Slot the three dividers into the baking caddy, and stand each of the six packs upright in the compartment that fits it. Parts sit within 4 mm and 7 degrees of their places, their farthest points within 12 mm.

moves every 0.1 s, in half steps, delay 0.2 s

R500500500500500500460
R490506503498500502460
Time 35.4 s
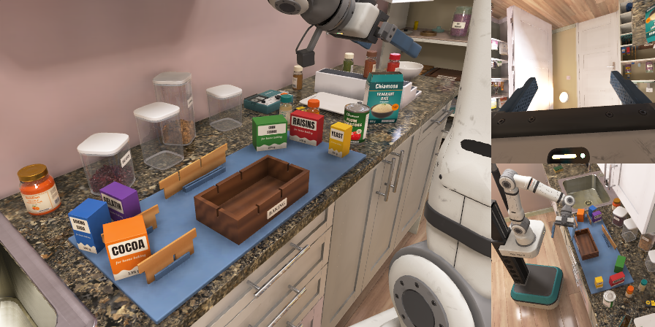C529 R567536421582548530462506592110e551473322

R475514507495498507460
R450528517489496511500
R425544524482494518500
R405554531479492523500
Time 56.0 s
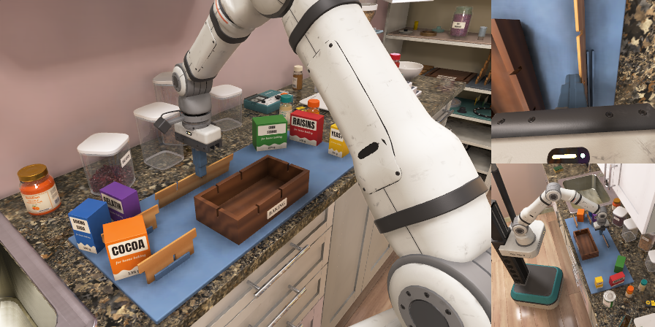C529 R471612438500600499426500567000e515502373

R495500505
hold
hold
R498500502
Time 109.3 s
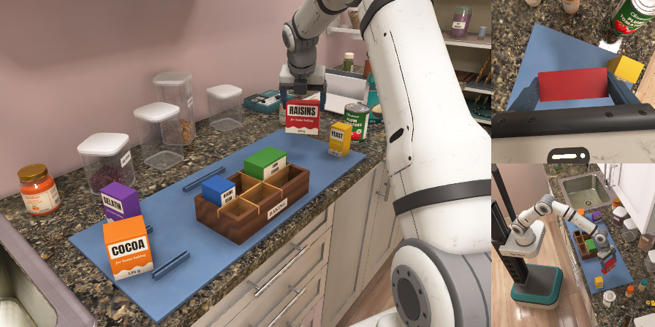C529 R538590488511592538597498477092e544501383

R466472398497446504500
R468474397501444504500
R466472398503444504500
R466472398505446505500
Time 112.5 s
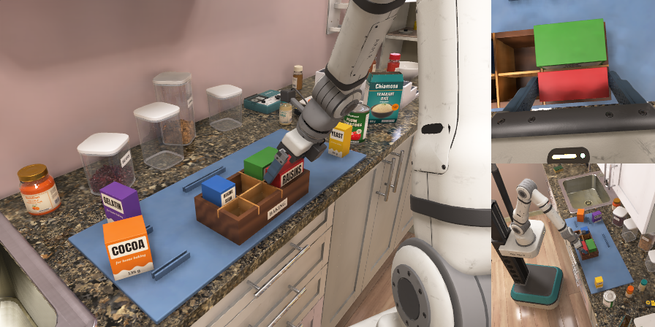C529 R519605429463587532566501575102e549481352

hold
R500482498
R500462498
R500434498
R496418497500498500472
R476424483498490498500
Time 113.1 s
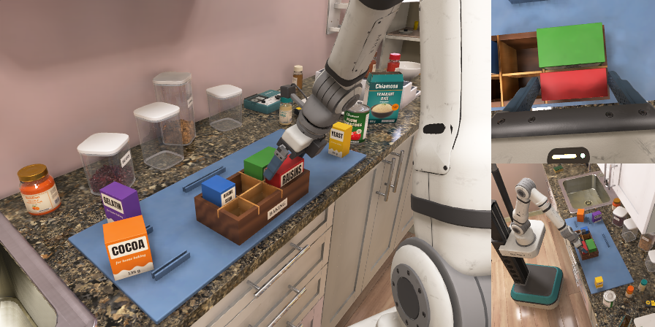C529 R519601429463587532566501575102e549479349

R453446466497480496500
R427470451497470494500
R413488439497464492500
R406500434497460494500
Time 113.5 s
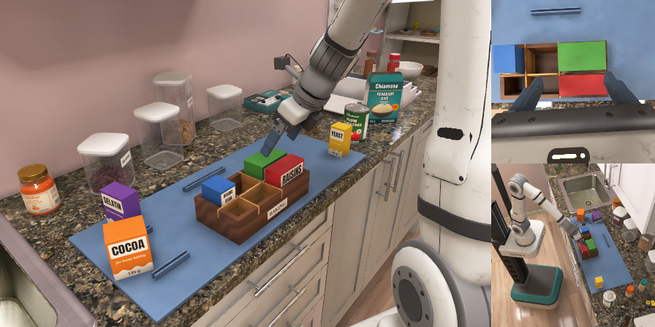C529 R515587425462588529561500579086e550476338

R406506432497460496500
R406508432496460497500
R406508432496460499500
R404506434498458500500
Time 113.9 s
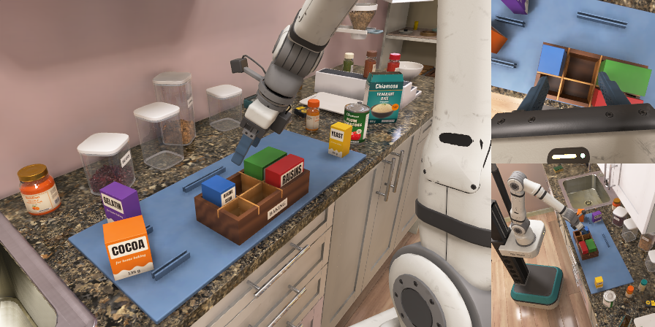C529 R496586412460590517537499593074e546475334

R404506434498458502500
R404506434499460504500
R406508432497460504500
R406508432497460506500
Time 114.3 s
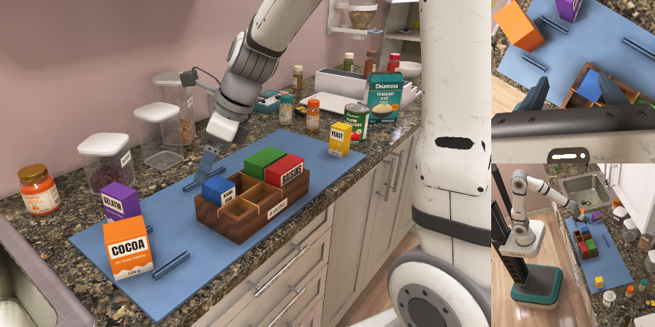C529 R476587398459591503509501600074e541476335

R404510434499460508500
R407520436499462508500
R415528441499464508500
R442534459499476508500
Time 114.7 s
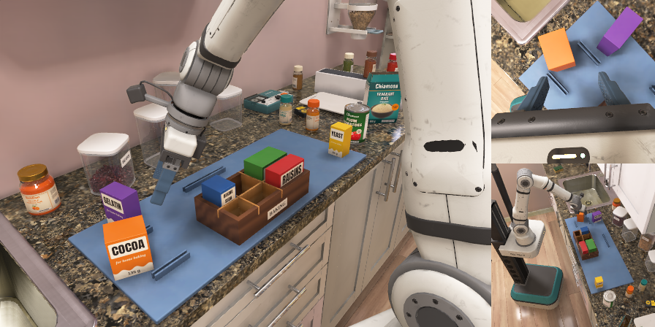C529 R457589384457589490480502598074e532478337

R471534480499488506500
R491522493
hold
hold
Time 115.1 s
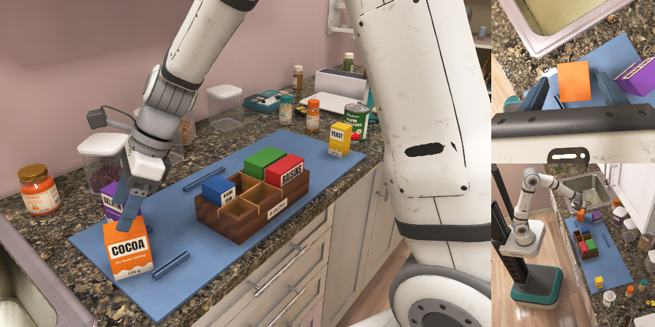C529 R444596375455588481462501593074e523481340

hold
R498508502
R498520502
R498536500
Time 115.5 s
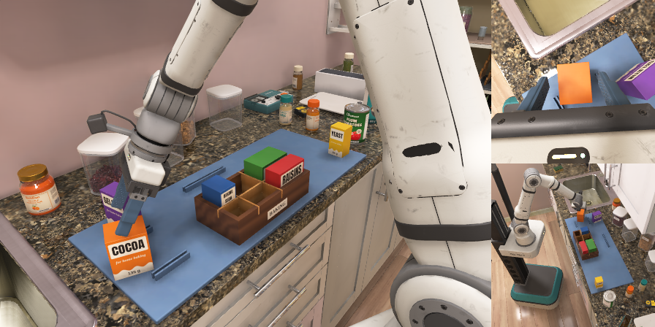C529 R444597374455587481462501593074e522482341

R500544500
R500538500
R500526502500500500479
R500514500
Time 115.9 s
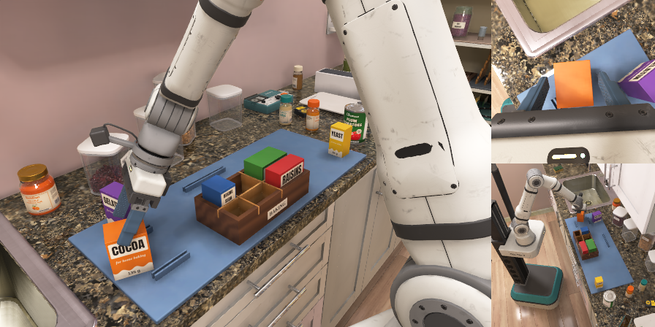C529 R444603374455587481462501593074e519484344

R500506500
hold
hold
hold
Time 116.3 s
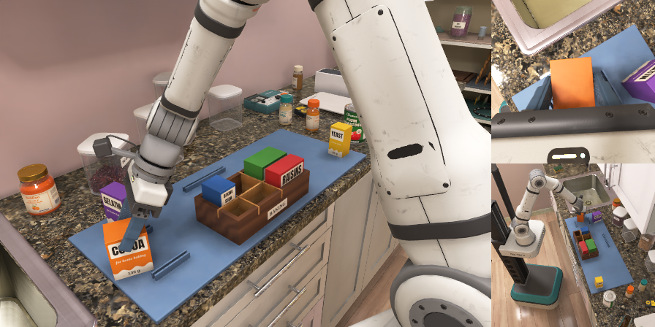C529 R444607374455587480462501593056e517486346

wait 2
R500484500
R504466503500504498500
R516444512495518491500
R529432522491536481500
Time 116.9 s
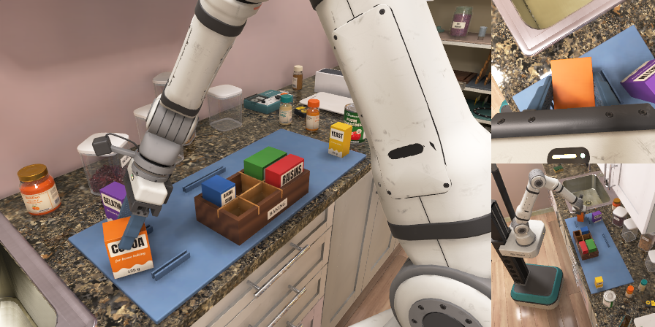C529 R444605375455587481462501593055e517485345

R537438533491550475500
R541452537490558473500
R541464539491560475500
R543470539493562475500
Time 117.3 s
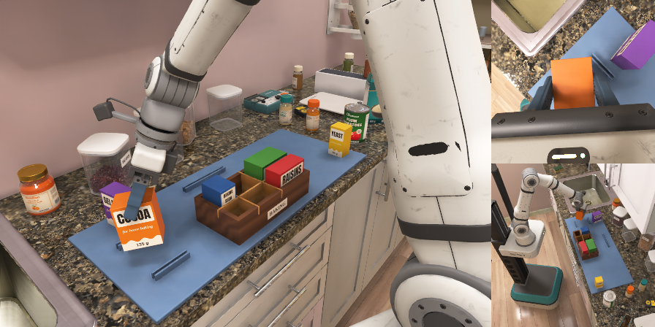C529 R450593380463592487490510599055e525481340

R543472539495564476500
R543476539497564478500
R543476539499564480500
R543476539502564482500
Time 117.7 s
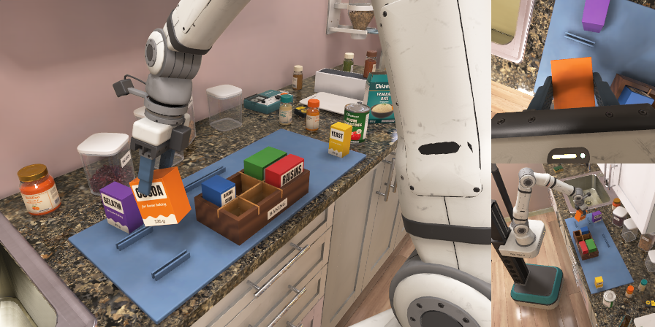C529 R459587388476597497536512592055e529479337

R543476539506566483500
R543476539508566485500
R543474539508566487500
R545474538510566487500
